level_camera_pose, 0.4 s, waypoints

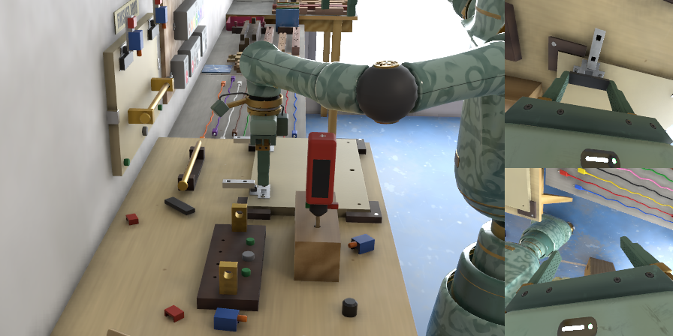R 217 312 1826, 1 100 -1, -44 1 90, 110. L 24 530 1273, 1 100 0, 5 0 100, 69. Base. Camera 593, 0 38 92, 100 0 0
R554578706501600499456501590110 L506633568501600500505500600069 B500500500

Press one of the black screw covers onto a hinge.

L506637568501600500505500600063
